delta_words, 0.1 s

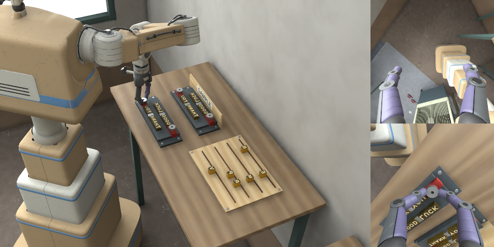R -170 1198 1443, 0 100 0, 38 0 92, 20, tips 0 -19 146, 0 18 146. L -698 963 1660, 0 100 0, 96 0 -28, 126, tips 0 75 146, 0 -74 147. Base. Camera 1239, 0 68 73, 100 0 0

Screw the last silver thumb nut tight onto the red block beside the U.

R up 1 away 1 ccw 1 close 15t500510496i500487495 L right 0 B500500500
